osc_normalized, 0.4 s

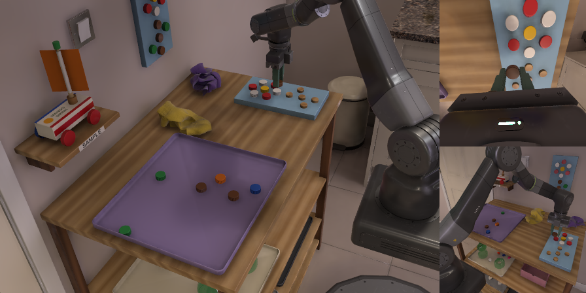R 552 -348 944, -1 1 -100, 0 -100 -1, 29. Base. Camera 60 966 1750, 39 -69 -61, -89 -45 -6

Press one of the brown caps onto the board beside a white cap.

[-0.132, -0.258, -0.168, -0.002, -0.005, 0.001, 1.00, 0.000, 0.000, 0.000]
